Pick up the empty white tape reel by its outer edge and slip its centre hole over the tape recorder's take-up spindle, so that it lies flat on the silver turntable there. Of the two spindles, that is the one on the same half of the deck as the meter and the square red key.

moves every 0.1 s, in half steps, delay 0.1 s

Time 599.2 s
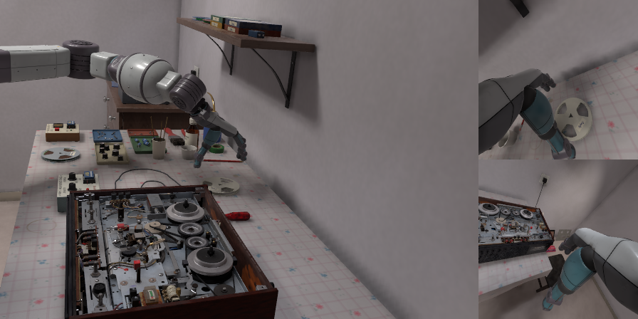C520 R395565397500600500590500457119t521486652i530630654m506630655e306528313 L497623577502600502420502441119t522525645i530359647m506359648e375560620

L506512499
hold
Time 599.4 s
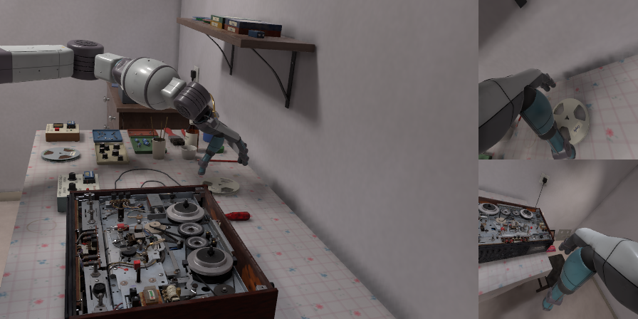C520 R395565397500600500590500457119t521486652i530630654m506630655e306528313 L499627577502600502425503434119t522525645i530359647m506359648e379560618

hold
L500502500
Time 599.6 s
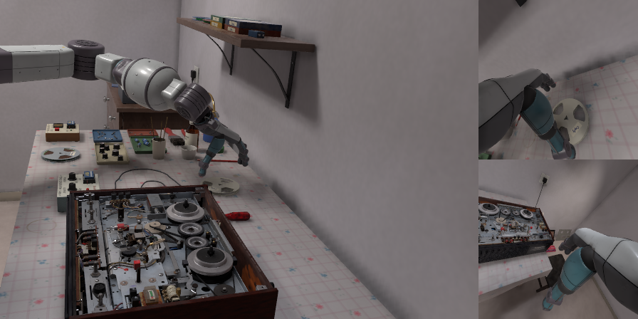C520 R395564397500600500590500457119t521486652i530630654m506630655e306528313 L499627577502600502425503434119t522525645i530359647m506359648e379560618

L498512500
L496524501
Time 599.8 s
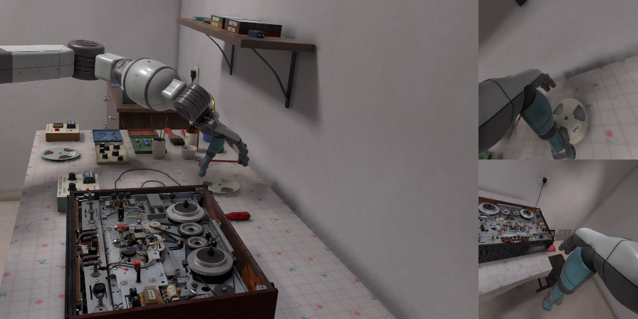C520 R395565397500600500590500457119t521486652i530630654m506630655e306528313 L499627577502600502425503434119t522525645i530359647m506359648e379560618

L494540501500498500500
L496550501
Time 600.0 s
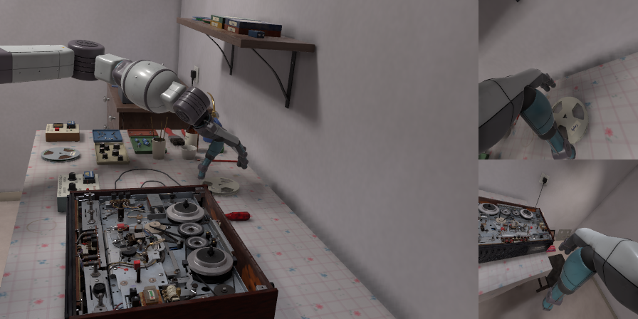C520 R395564397500600500590500457119t521486652i530630654m506630655e306528313 L499631577502600502425503434119t522525645i530359647m506359648e379560618

L500546500
L500538500t500499501i500502501m500501501
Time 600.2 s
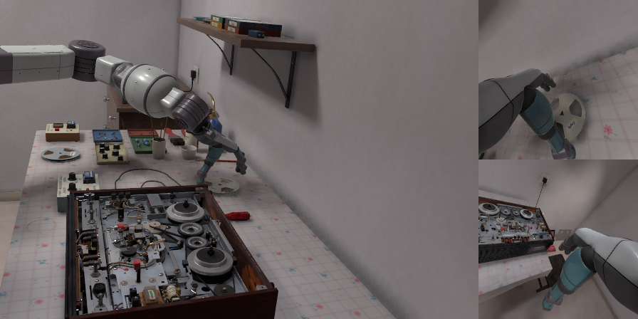C520 R395565397500600500590500457119t521486652i530630654m506630655e306528313 L499637577502600503425503434119t522525645i530359647m506359648e380560617

L500526500t500498501i500501500m500499500
L498518500t500497501i500502501m500501500
